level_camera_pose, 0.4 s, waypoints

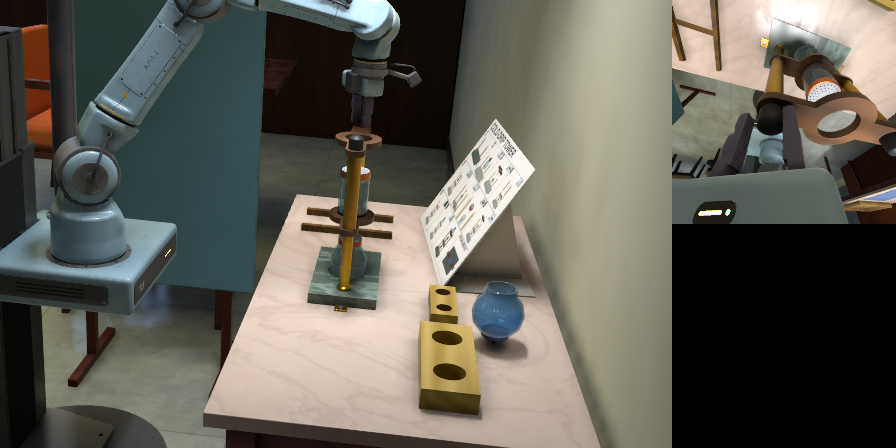R 86 386 1649, 0 100 0, 42 0 -91, 36. Camera 702, 3 35 94, 100 -7 0
R522597662500600500542500409036

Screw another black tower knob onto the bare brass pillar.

R524597663500600500580500440036
